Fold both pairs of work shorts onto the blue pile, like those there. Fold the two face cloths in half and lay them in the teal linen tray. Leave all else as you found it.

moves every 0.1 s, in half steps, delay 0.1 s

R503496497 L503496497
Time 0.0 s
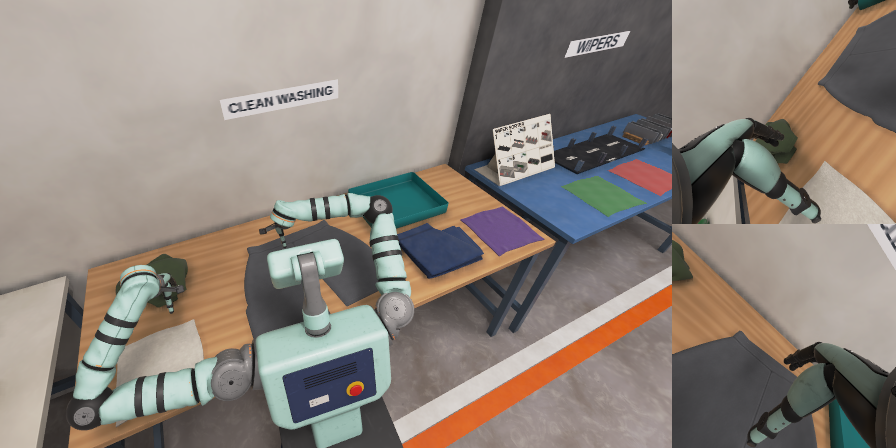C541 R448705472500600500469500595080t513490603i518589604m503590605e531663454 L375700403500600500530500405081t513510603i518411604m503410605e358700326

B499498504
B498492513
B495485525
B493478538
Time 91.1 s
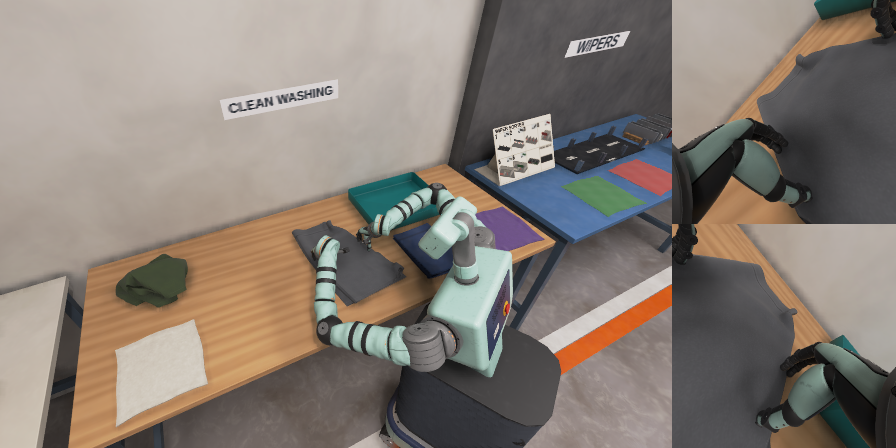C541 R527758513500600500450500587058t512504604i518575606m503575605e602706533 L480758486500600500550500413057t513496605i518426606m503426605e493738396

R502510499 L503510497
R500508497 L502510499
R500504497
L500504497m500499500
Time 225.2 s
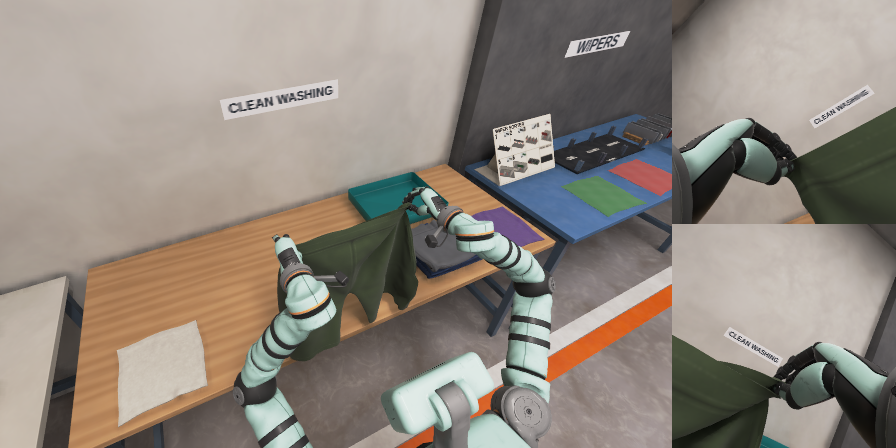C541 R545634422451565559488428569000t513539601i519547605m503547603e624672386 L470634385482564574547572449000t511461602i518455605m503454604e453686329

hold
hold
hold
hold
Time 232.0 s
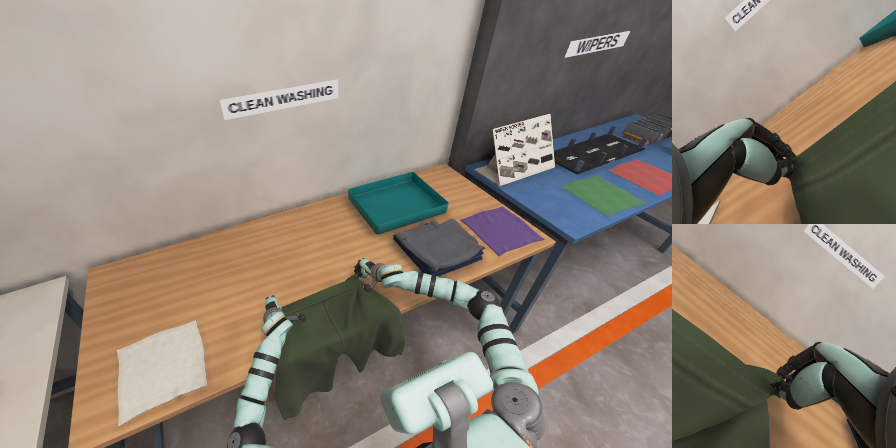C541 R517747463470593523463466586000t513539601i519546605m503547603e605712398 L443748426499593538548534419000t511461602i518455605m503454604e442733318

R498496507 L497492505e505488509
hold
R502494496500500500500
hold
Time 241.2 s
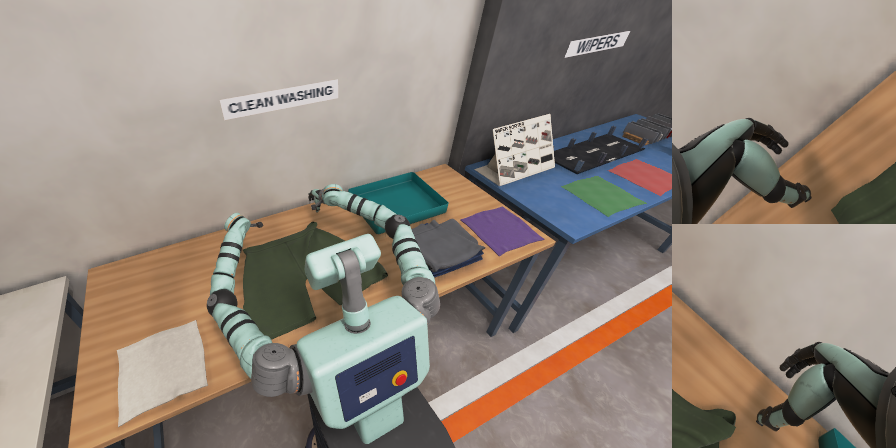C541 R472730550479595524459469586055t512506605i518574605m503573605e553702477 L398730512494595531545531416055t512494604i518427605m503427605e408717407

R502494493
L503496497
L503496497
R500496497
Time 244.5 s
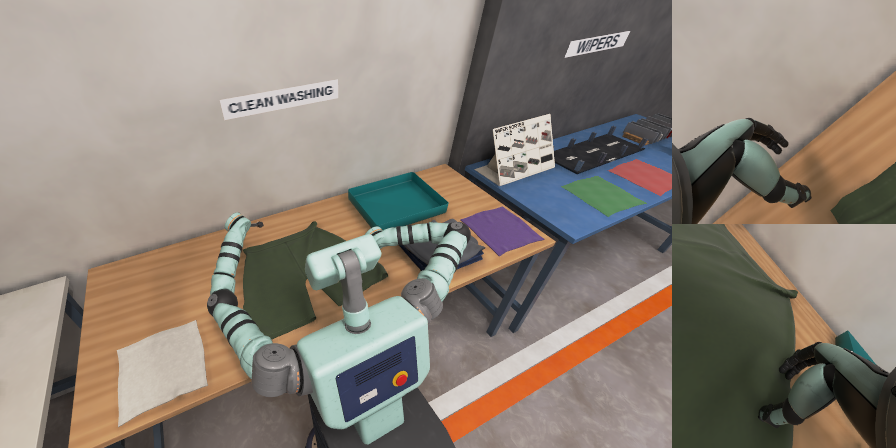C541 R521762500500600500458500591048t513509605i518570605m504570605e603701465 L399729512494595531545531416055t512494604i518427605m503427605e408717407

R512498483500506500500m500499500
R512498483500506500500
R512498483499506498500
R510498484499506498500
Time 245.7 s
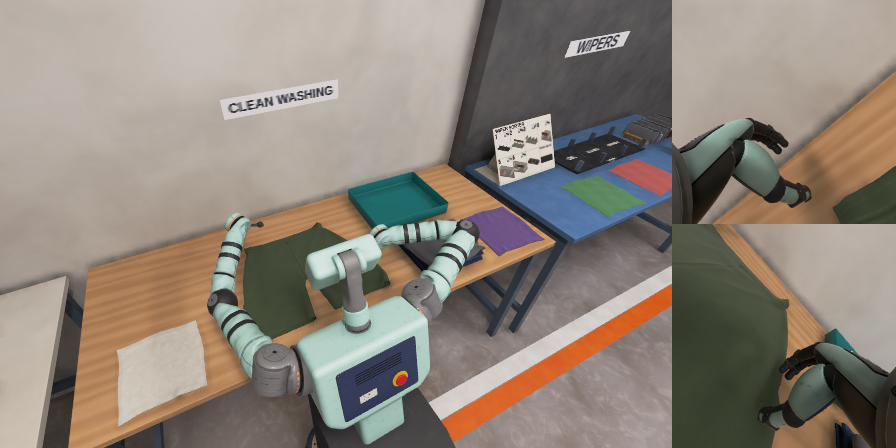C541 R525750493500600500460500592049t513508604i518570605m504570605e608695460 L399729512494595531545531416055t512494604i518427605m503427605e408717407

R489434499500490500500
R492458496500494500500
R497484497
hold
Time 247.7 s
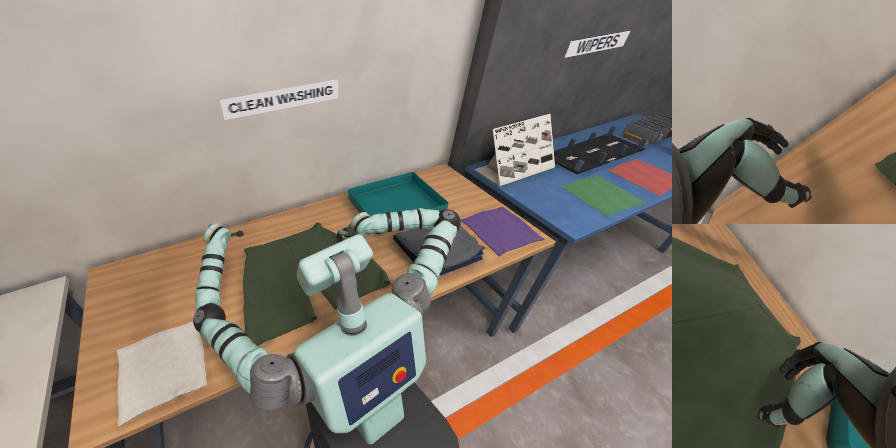C541 R502740492500600500442500582048t513509605i518570605m504570605e590690471 L376729493489595530557531424055t512494604i518427605m503427605e400717390

B501500571
B501500569
B502500565
B502500558
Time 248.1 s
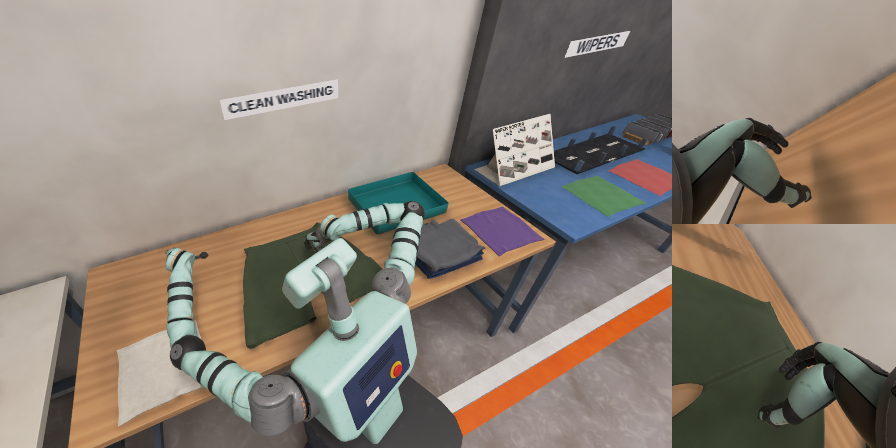C541 R471740485500600500426500567048t513509605i518570605m504570605e562690483 L348729458483595527572531438055t512494604i518427605m503427605e394717364

B501500548
B501500536
B501500523
hold
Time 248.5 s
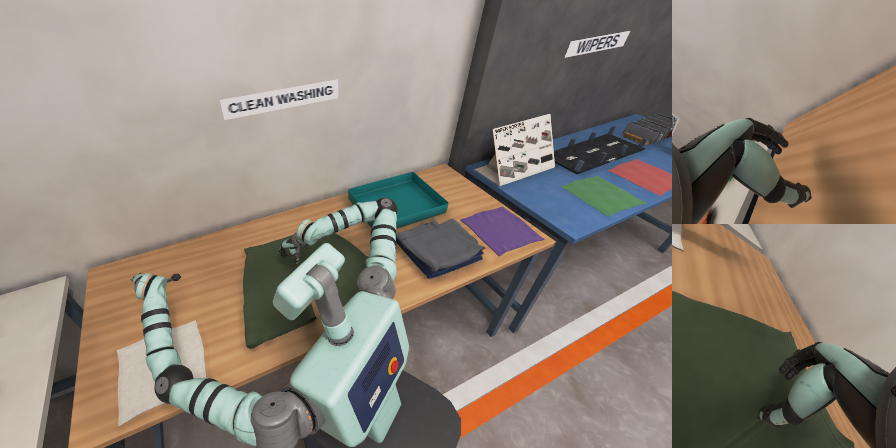C541 R450740476500600500417500555048t513509605i518570605m504570605e541690488 L333730431479595524581531449055t512494604i518427605m503427605e393717345

hold
hold
hold
hold
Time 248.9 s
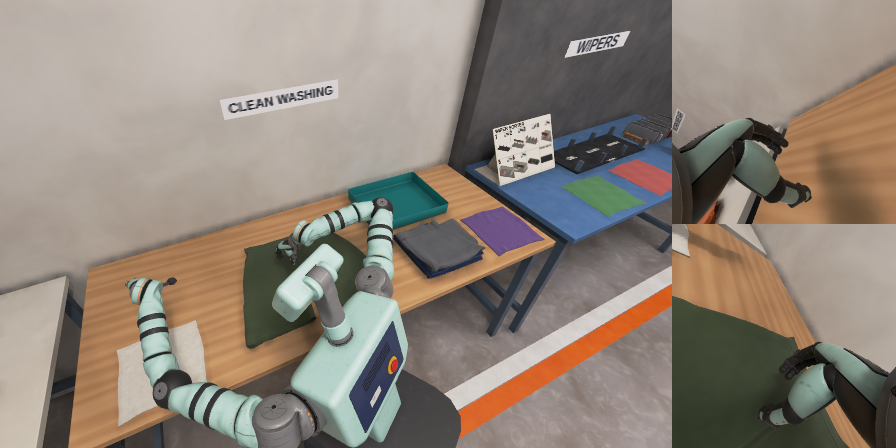C541 R449740475500600500416500554048t513509605i518570605m504570605e539690488 L332729428479595524581531451055t512494604i518427605m503427605e393717343

R499496498i500499500 L503498495500502500500t501499500i500501500m500501500
R488496502505492496500t500501500 L521498488502514499500
R477494506508484494500m500499500 L539500481502526499500t500498500i500502500m500502500
R469492507509482492500t500504500i500497500m500498500 L545502476502530499500t500495500i500503500
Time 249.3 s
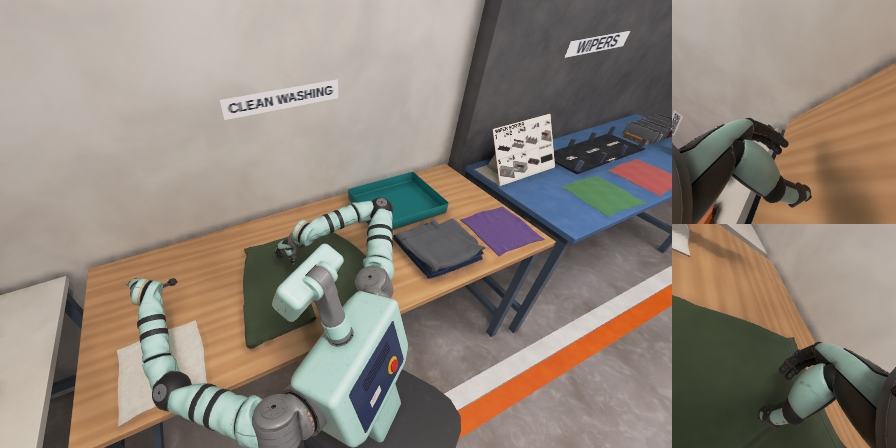C541 R448740476501600502414500552048t513509605i518569605m504570605e538690489 L334729428480595525579531447054t513494604i518427605m503427605e392718340

R469492507509484492500t500501500i500499500 L547500475502530499500t500498500i500502500m500502500
R471494509509484492500t500504500i500497500m500498500 L548500476503532497500t500496500i500503500
R472494510508482494500t500499500i501500500m500499500 L546502478503532497500t500499500i500502500m500502500
R472492510508482494500t500504500i500497500m500498500 L546502478503532497500t500496500i500503500m500501500
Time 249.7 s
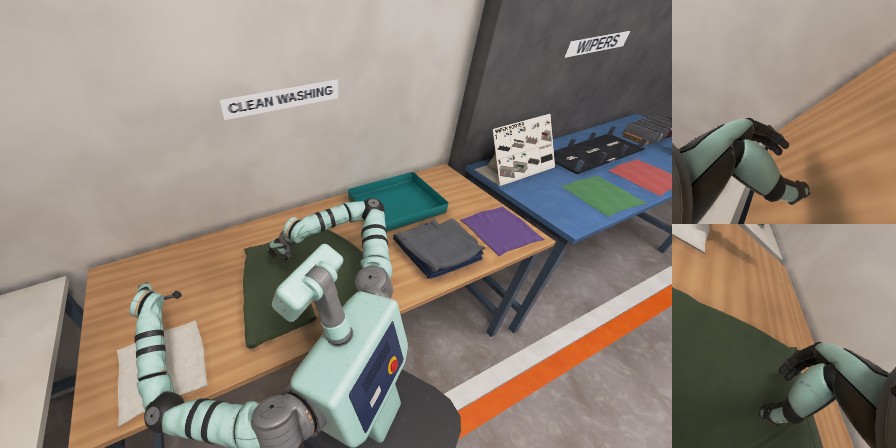C541 R441739478507599509408503540043t513511605i517567605m504568605e530692490 L344730424487594530565532431049t513491604i518430605m503429605e390723329

R471492509509482492500t500501500i500499500m500499500 L546500478502532499500t500499500i500501500m500502500
R472494507511484494500 L546500478502532499500t500497500i500502500m500501500
R474494509511484494500t500501500i500499500m500499500 L548500479503532497500t500493500i500505500m500503500
R472494510509482492500t500500499i500500501 L546500478503532497500t500499500i500501500m500501500
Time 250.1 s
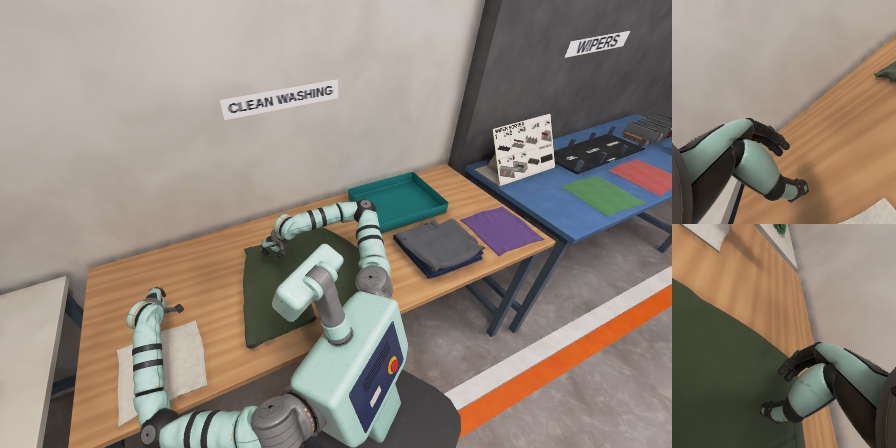C541 R434738481511598516404506527040t513513605i518566605m504566605e523693490 L354731419494594534547533418044t513488604i518432605m503431605e390726321

R471494509508482494500t500501500i500499500 L546502478500532497500t500494500i500504500m500503500
R471494509508482494500m500499500 L545502479500532497500t500502500i500499500
R474494509509484492500i500498500 L546500480503534497500t500501500i500501500
R474496509511484494500i500499500m500499500 L548502479503534497500m500502500
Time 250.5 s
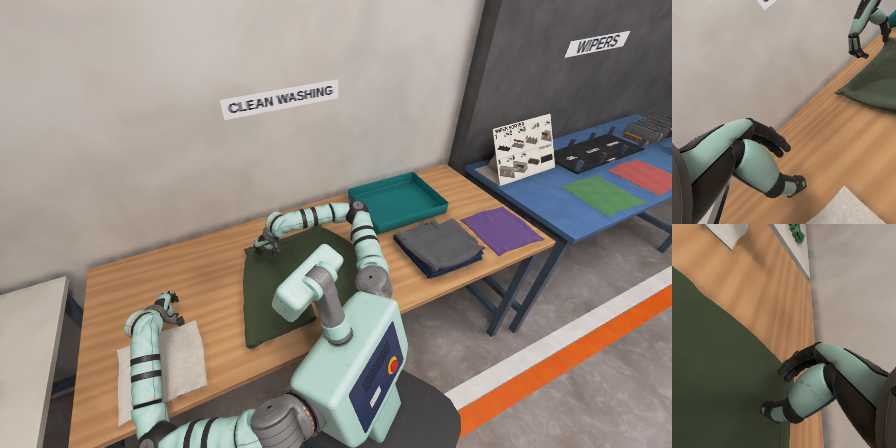C541 R427737483514596524402511514038t513514605i518565605m504565605e516694489 L364732415504593536527533410036t513484605i518436605m503434605e391729315

R471498509511482494500 L549504478502532499500
R469500510508482494500 L552508478502530499500
R469504510508484494500 L552510478500530497500
R470506511508484494500 L552512478500530497500
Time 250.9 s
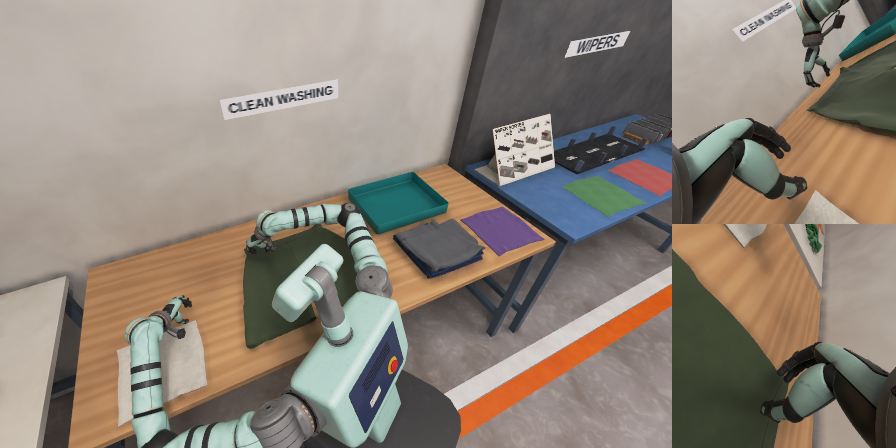C541 R421737486516593532401516502037t513514605i518563605m504564605e509696488 L375734411513593535505535406037t513486605i518436605m503435605e392732311

R469508513511484494500i500501500 L553514477503530497500
R468510511511484494500 L553514477503532497500
R469510510508484494500 L553514477502532499500
R469508510508484494500 L555514478502530499500
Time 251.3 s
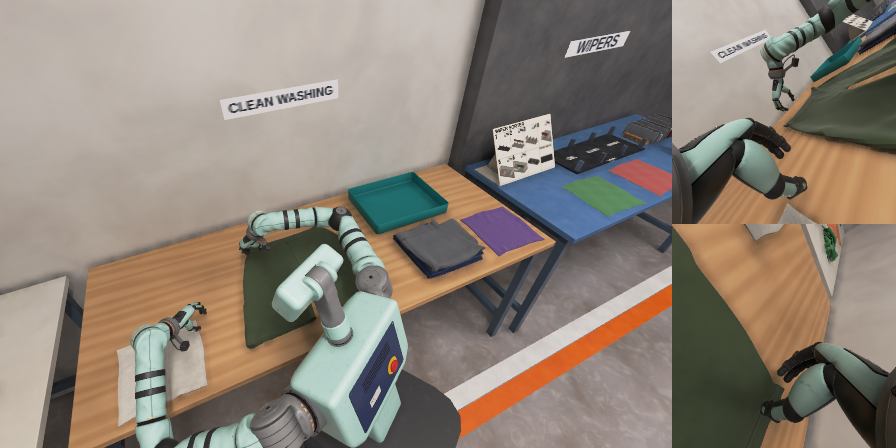C541 R413740489516590540403522491037t513514605i518564605m504564605e501699486 L387737406522592533484536408037t513486605i518436605m503436605e394736308

R469508510509484495500 L555514478502530499500
R469510510509484495500 L553514477502530499500
R470510511508484494500 L553516477500530497500
R470508511509484492500 L555516478500530497500
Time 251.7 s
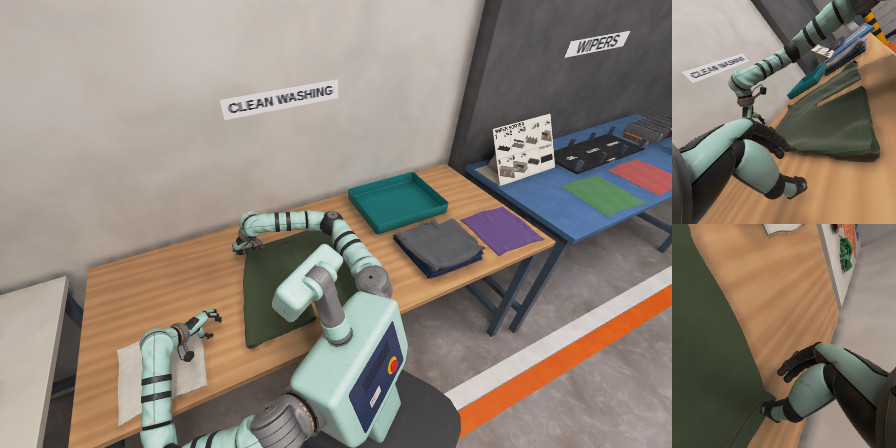C541 R406742492516587547406527480037t513514605i518564605m504564605e493701483 L398741401528592529464538415037t513486605i518436605m503436605e395739306

R469508510511482494500 L555514478502530499500
R469510510509482495500 L552514478502530499500
R472508510508486494500 L550512479502528499500
R484502506505492496500 L532506489502518499500
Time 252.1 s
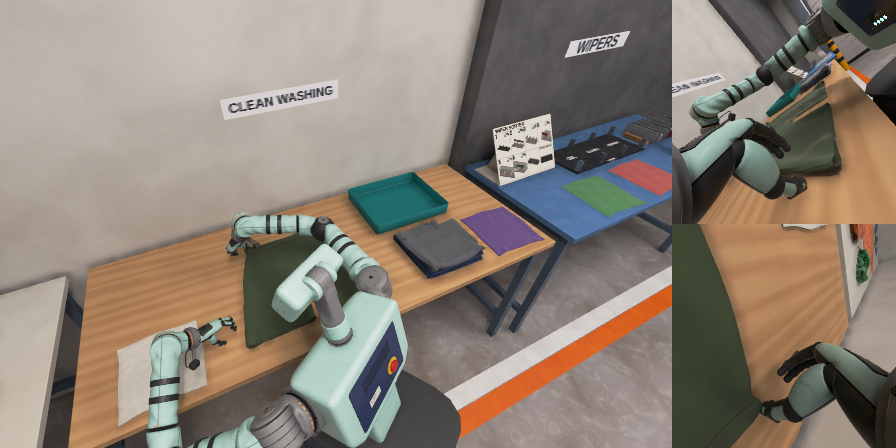C541 R398745495514583554411534470037t513514605i518564605m504564605e485704478 L410745396535591522447539425037t513486605i518436605m503436605e397742306

R497498500 L512500495
hold
R504496499501500502500
hold
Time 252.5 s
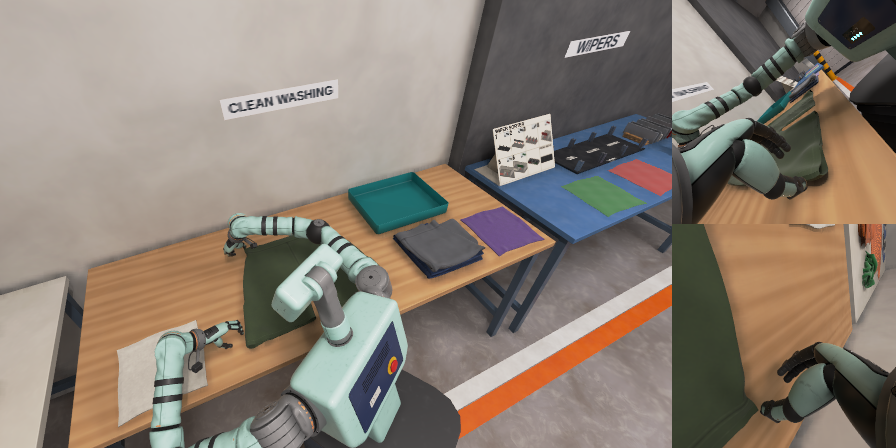C541 R396746496513582556413537468037t513514605i518564605m504564605e482704476 L414746395537591520441540430037t513486605i518436605m503436605e397743306

R502498499
hold
hold
hold
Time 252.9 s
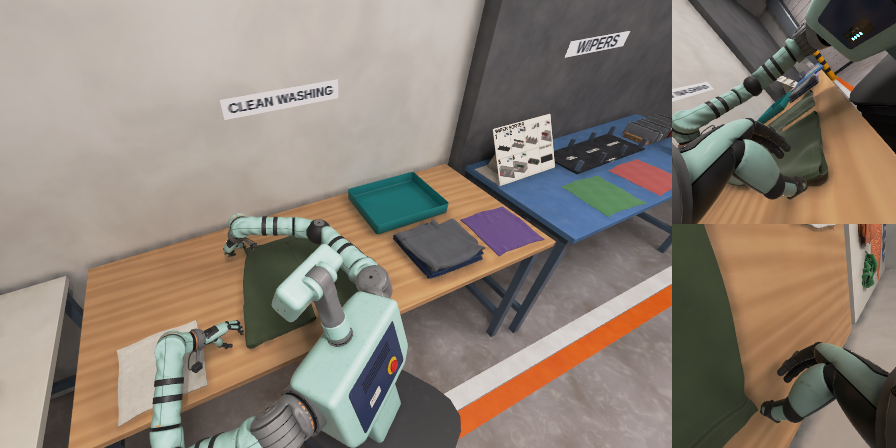C541 R396746496513581557413536468037t513514605i518564605m504564605e482705476 L414746395537591520441540430037t513486605i518436605m503436605e397743306

L503498500
L500500500
hold
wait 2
R507512515498500494500 L508516509502502496500
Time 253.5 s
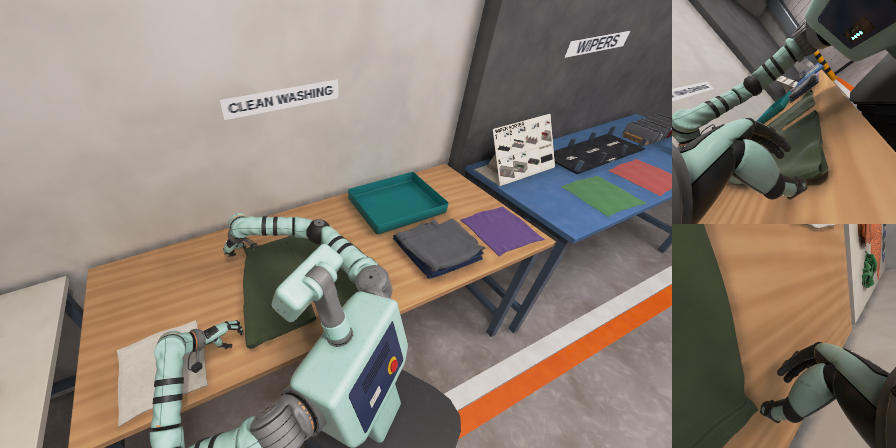C541 R396746496513581557413536468037t513514605i518564605m504564605e482705476 L414746395537591520441540430037t513486605i518436605m503436605e397743306

R508530532494500489500 L511534520506504492500
R508538538493502488500 L511538522508504491500
R511534535495502488500 L511536520506504492500
R513526523496500493500 L514528514
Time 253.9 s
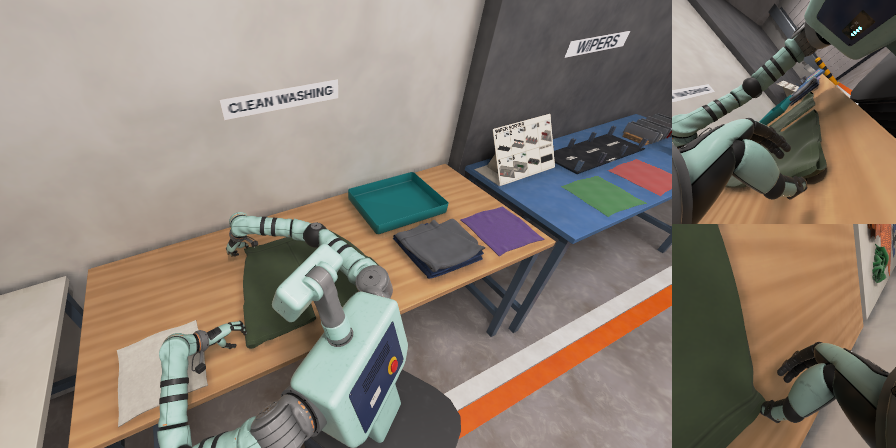C541 R397752502519582553415541467037t513514605i518564605m504564605e479707474 L415752399542588522442545433037t513486605i518436605m503436605e400749309

R516520513 L518520509502500499500
R516516510 L519516508
R516514510 L518514509
R511508507 L511508504
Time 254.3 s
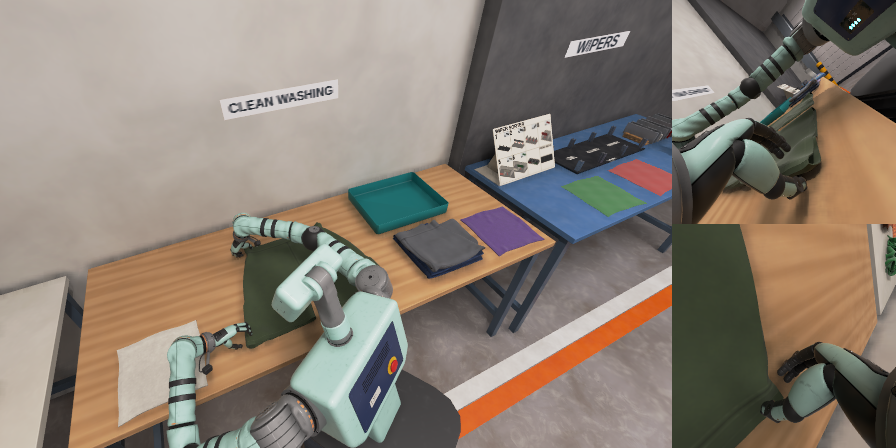C541 R399758506522583552417543466037t513514605i518564605m504564605e478710473 L419758401545586523442548434037t513486605i518436605m503436605e403753311

hold
L502500499
hold
Rt500502500i500498500m500498500 Lt500499500i500502500m500502500
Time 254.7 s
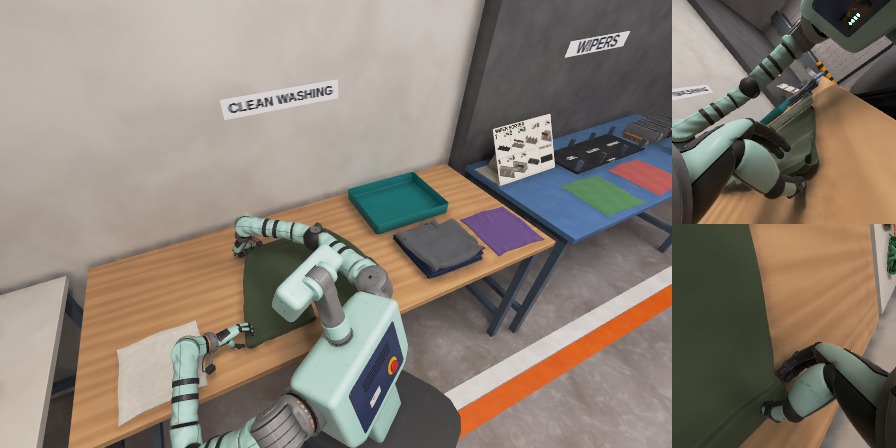C541 R400759507522583552417543466037t513514605i518564605m504564605e479711474 L420759402544586523442548434036t513484604i518436605m503436605e403754311

R503498497t500506499i500497500 L503500500t500496500i500503500
R504498499t500513498i500492499m500496499 Lt501488498i500507499m500504499
R504498499t501522494i500486497m500493498 L503500500t502479494i499513497m500507498
Rt502523492i500484495m500491497 Lt502475491i499517495m500510497
R505498496t500492502i500505501m500500501 L502498499t499509502i500496501m500500501
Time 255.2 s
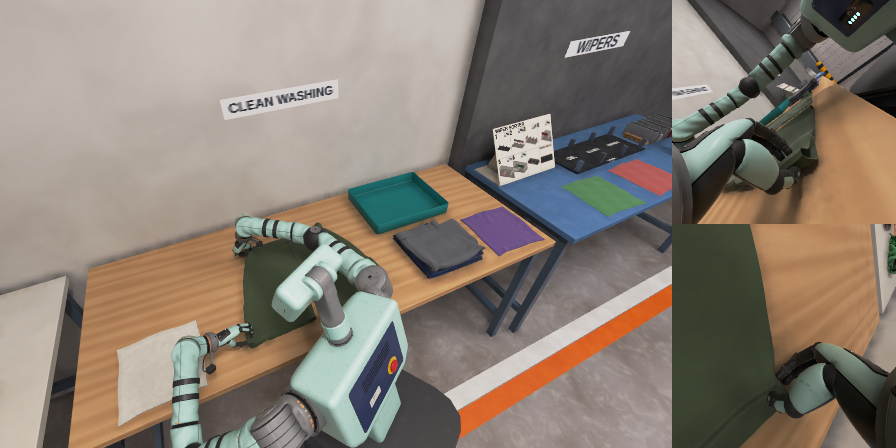C541 R400760507522583552417543466012t513531602i518553604m504558604e479711474 L420760402544586523442548434012t514469601i517446603m503442604e403755312

Ri500509503m500502502 Lt498515505i501493503m500498502
Rt499483505i500509503 L502498499t499517505i501492503
Rt499496501i500500501m500498500 L503500497t500504502i500500501m500501501
R504498499t500501500i500498500 Lm500502500
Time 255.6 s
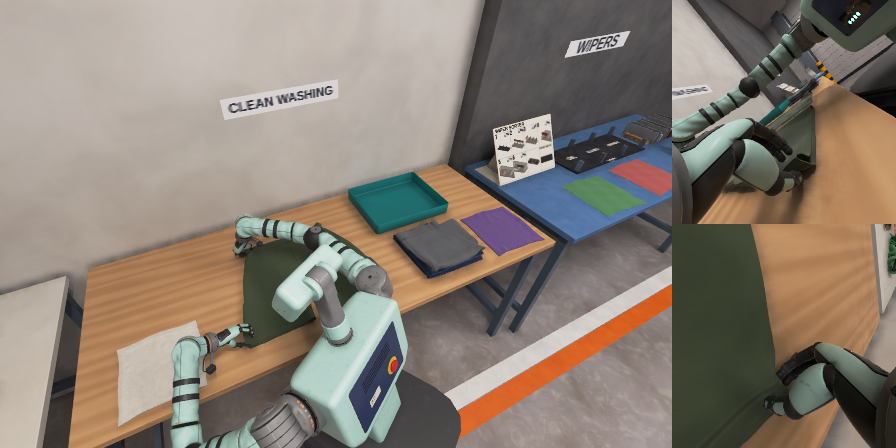C541 R400760507522583552416543466026t513519605i518558606m504559605e479711474 L420760402545586524442548434024t512478604i518442606m503442605e403755312

R504500499m500498500 L503500500
Rt500502500 L503500500
Ri500499500 Lt500501500
Rt500503500i500498500m500498500 Lt500499500i500502500m500502500
Rt500506498i500496499 L503500500t500495499i500504499m500501500
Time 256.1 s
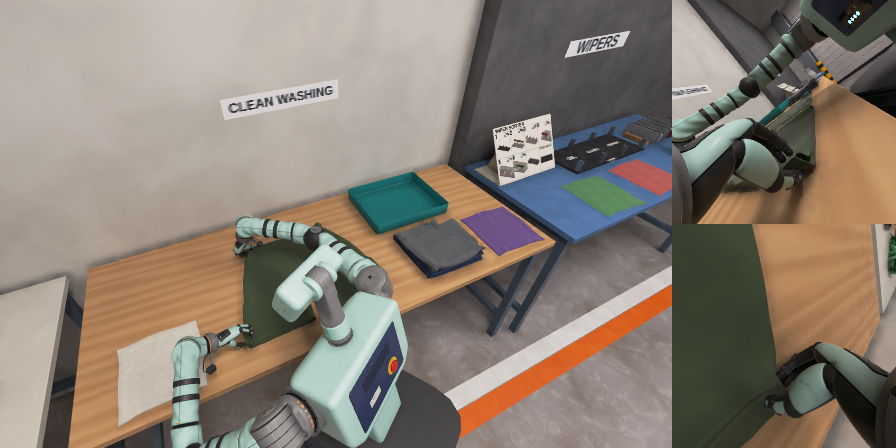C541 R400760507522583552417543466021t513522605i518556605m504556605e479711474 L420760402544586524442548434020t513476605i517444606m503443605e404755311

R504498499t501513497i500492498m500496499 L503502500t501491497i500507498m500502499
Rt499500500i500500501m500499500 Lt501489497i500507498m500503499
Rt499496501i500503501 Lt500495499i500503500m500502500
Rt499496502i500502501m500499501 Lm500501500
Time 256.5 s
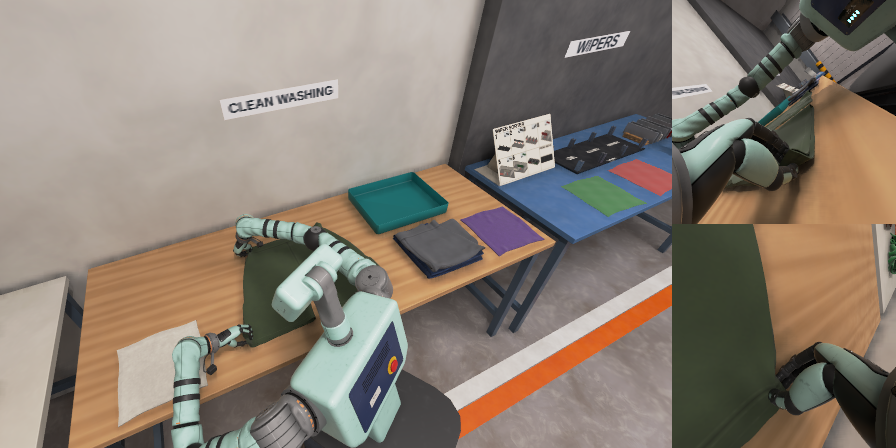C541 R400760507522583552417543466011t513529604i518552605m504554605e480711474 L420761402544586523442548434006t514467602i517451604m503446604e404755312

Rt501505499i500496499m500498500 Lt500499500i500501500m500501500
R503498497t501513496i500491497m500496498 L502498499m500502500
Rt500499500i501500500m500499500 Lt500500501
R505498496t499497501i500501501m500499500 Lt500499500
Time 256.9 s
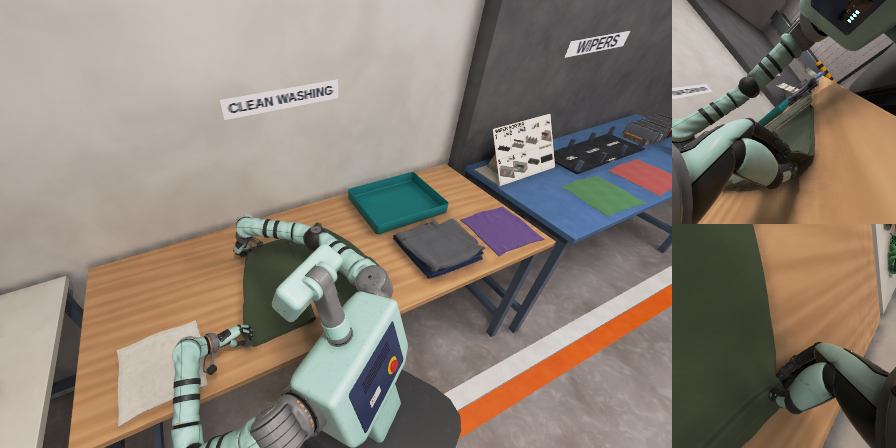C541 R400760507522583552417543466004t513533603i518548604m504551604e480711474 L420761402544586524442548434004t513466602i517452604m503448605e404755311

Rt500501500i500499500m500499500 L504498499t500497499i500502499m500502499
R504498499t502513496i499491497m500496498 Lt500497499
Rt502518493i499488495m500494497 L502498499t500499500i500502500m500501500
Rt501512495i499492497m500496498 Li500501500
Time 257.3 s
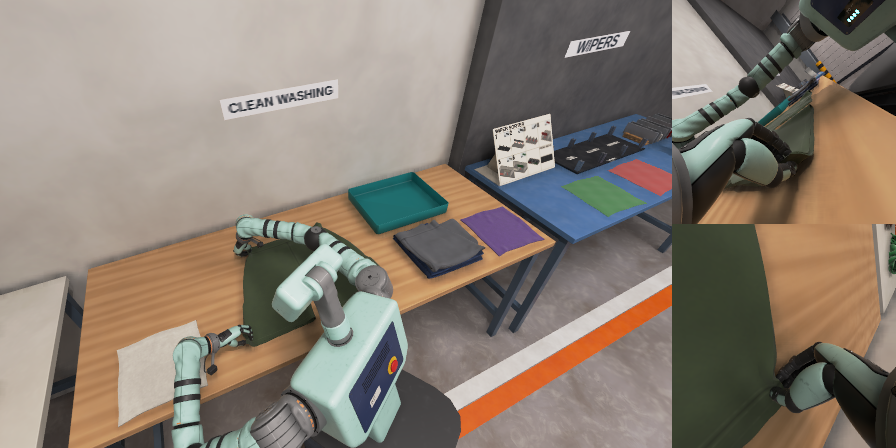C541 R401761507522583552417543466001t513534603i518547604m504549604e480712474 L421761402544586524442548434002t513465602i518452604m503449604e404755311

Rt501509497i500494498m500498500
Rt501510496i500493498m500498500 Lt500498500i500502500m500501500
Rt502517492i499488495m500495498 L503498500t500494498i500505499m500502499
R503498497t503521490i499485494m500493498 Lt501492497i500506498m500503499
Rt503523488i499484492m500493497 L502498499t501491497i499507498m500504499
hold
Rt502525487i496484492m501493497
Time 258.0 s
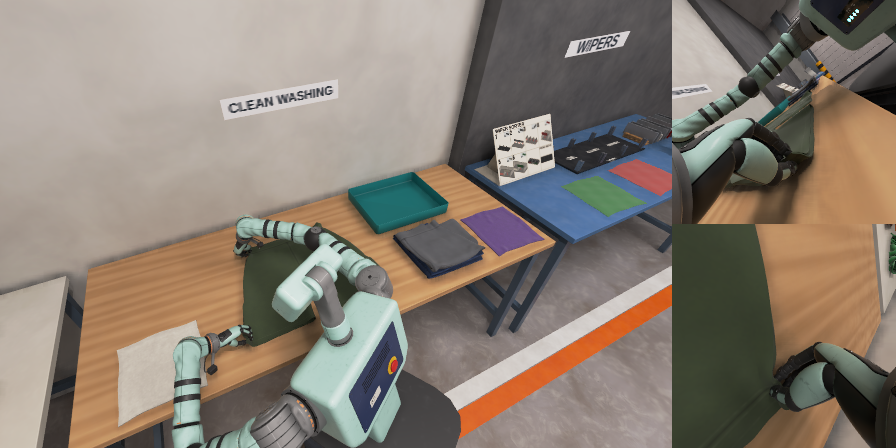C541 R400761507522583552417543466000t514534603i520546604m503546604e480712474 L421761403544586524442548434000t513465603i518453605m503451604e404755312

Ri496483492 Lt501490496i500508497m500503499
Rt503526486i496482491
Rm500492496
Rt503527486
Ri497481491
hold
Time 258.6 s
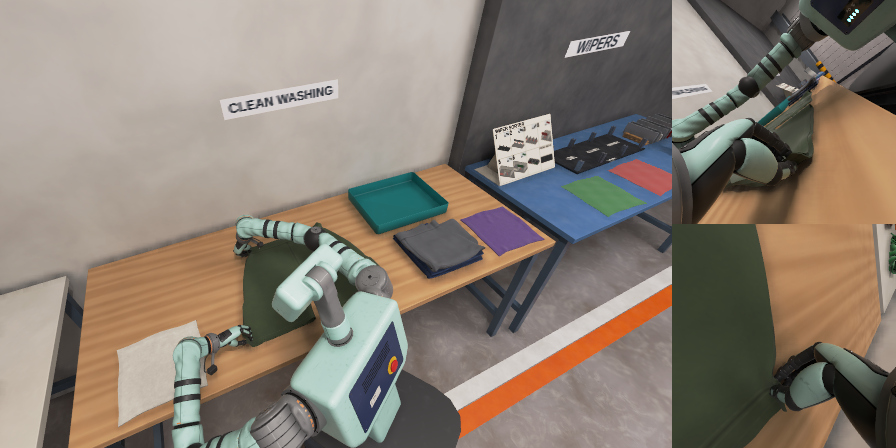C541 R401761507522583552417543466000t514535603i519547605m503545604e480712474 L420761403544586524442548434000t513465603i518453605m503452604e404755312

Rt503527485i497480490
Rm501492496
R508490501501500502500 L507488502500500503500
R515478503499500506500 L518470509497500505500
R519470505496500508500i497480490e524486519 L526456512496500508500
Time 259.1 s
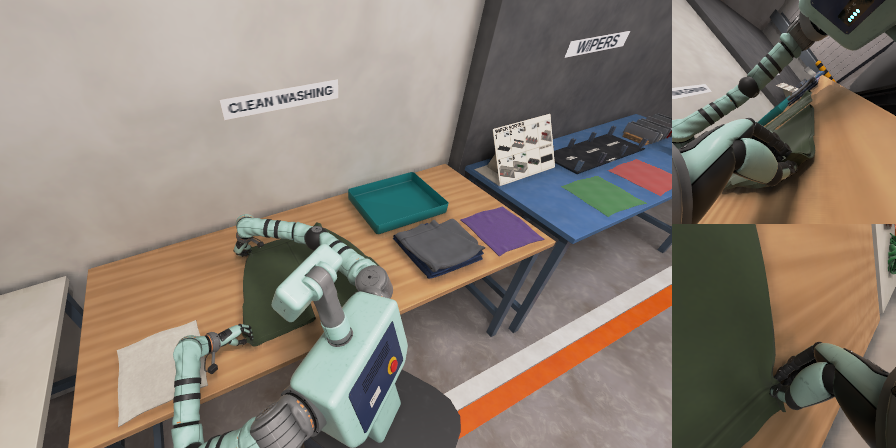C541 R401760508521583552416543466000t514535603i519547605m504545604e480712475 L421760403543587523441547434000t513465603i518453605m503453604e404755312

R521468506496500508500e524484517 L526452512496500508500i499508497
R519466508498500510500 L524452514496500508500t501489496
R519466508498500510500 L526452515496500508500e487474531
R520470509496500508500 L530452514495500507500
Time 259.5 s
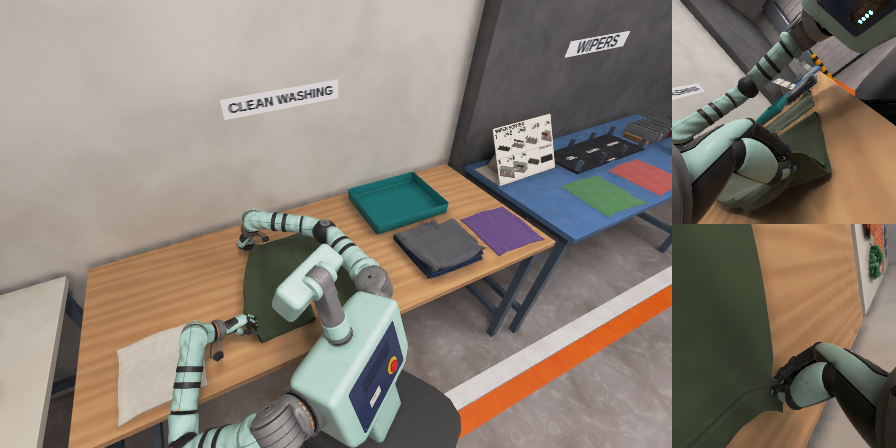C541 R405753509515585550413536465000t514535603i518547605m504545604e488708480 L426750406537591520439540432000t513464603i517453605m503453604e399749316

R522470508498498510500 L532452517496500508500i500509497m501502499
R518478506496498508500 L527464514498500507500
R510488502498500504500 L512482505
Lm500503499
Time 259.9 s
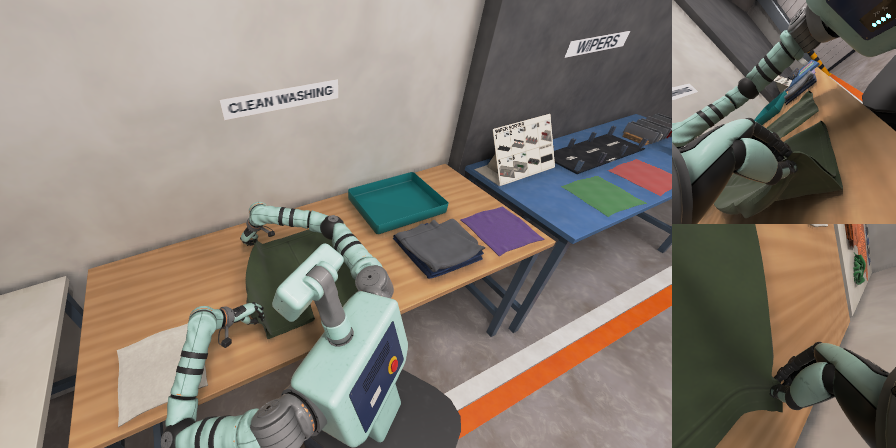C541 R408749511509587548412529464000t514535603i518547605m504545604e495706484 L432742410532593517437535431000t513464603i518453605m504453604e396742323

R500496497
hold
L503496497
hold
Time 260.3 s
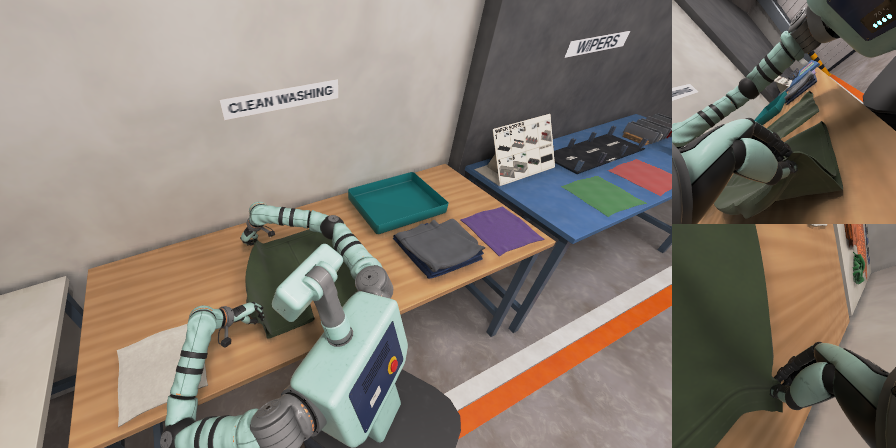C541 R408749511509587549412530464000t514535603i518547605m504545604e495706484 L432742410533593518437535431000t513464603i518453605m504453604e396742323

hold
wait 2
R513486503499500506500 L516478507498498504500
R522474508498500510500 L534460516495498507500
R526470510496500511500 L539454519495500509500
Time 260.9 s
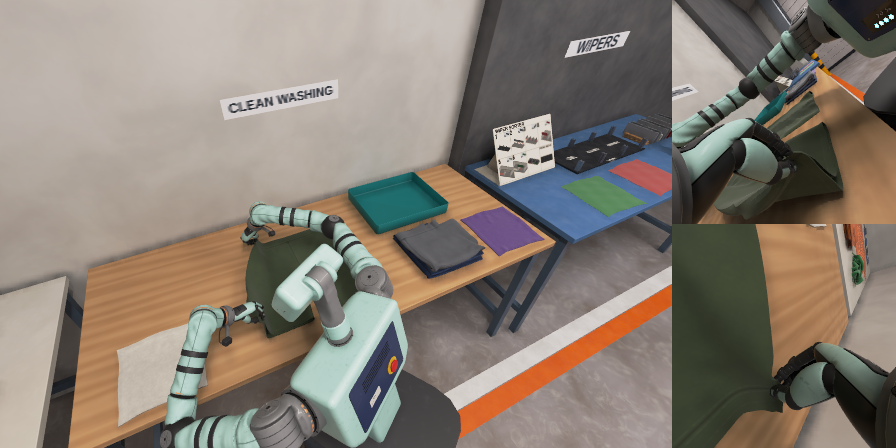C541 R409748512508587549411528464000t514535603i518547605m504545604e497706485 L433740410532593517437534431000t513464603i518453605m504453604e396741325

R525470511496500511500 L539454519495500509500
R523470509499500511500 L538454518496498508500
R523472509499500511500 L535454518496498508500
R526472510496500511500 L538452518496500508500
